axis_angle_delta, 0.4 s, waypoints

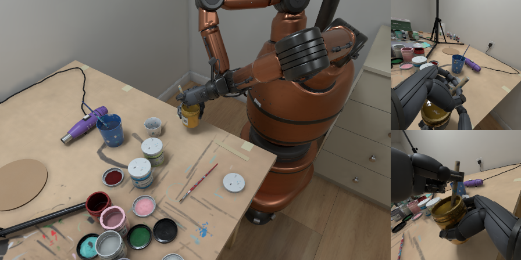R 481 117 83, 35 89 -30, 93 -36 1, 57, tips 13 4 104, 17 73 105, 3 75 105, -11 76 102. L 508 77 152, 45 -71 -54, -83 -56 4, 1, tips 15 -27 90, 16 -45 91, 5 -38 53, -9 -36 47. Camera 599 828 784, -13 -67 -74, -98 19 0

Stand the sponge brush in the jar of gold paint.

right position: 0.0 0.0 0.1; rotation: -0.21 -0.11 -0.97 0.3; gripper: 4.3; thumb: 0.3 4.3 -1.1; index: 0.0 -2.4 -0.3; middle: 0.1 -1.6 -0.2; ring: 0.1 -0.7 0.0
left position: 0.0 -0.2 0.0; gripper: 0.0; thumb: 0.0 -0.6 -0.2; index: 0.1 0.6 -0.3; middle: 0.0 0.0 0.0; ring: 0.0 0.1 0.0
